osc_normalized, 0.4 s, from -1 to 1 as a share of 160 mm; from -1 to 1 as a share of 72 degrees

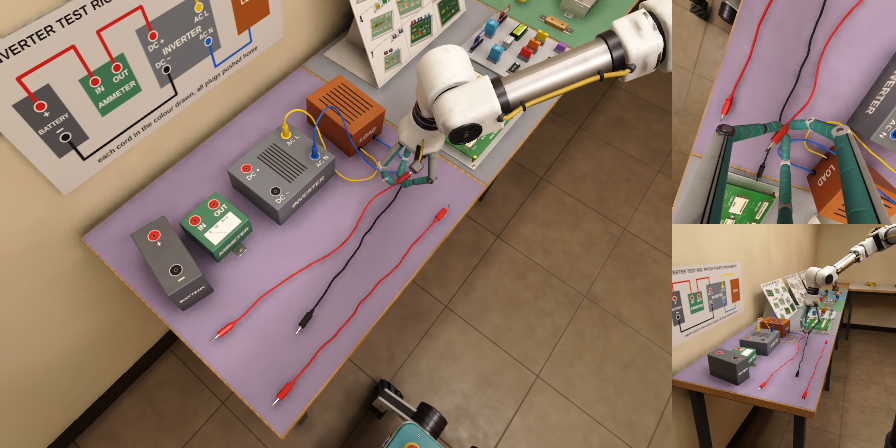R 475 -392 69, 9 1 -100, 100 -5 9, 12, tips 0 -10 199, 12 8 200, -10 8 199. Base. Camera 267 91 819, 28 -37 -88, -76 -65 3

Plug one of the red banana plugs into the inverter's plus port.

[0.340, 0.265, 0.256, 0.120, -0.255, -0.220, 1.00, 0.000, 0.000, 0.000, 0.000, 0.000, 0.000, 0.000, 0.000, 0.000, 0.000, 0.000, 0.000]
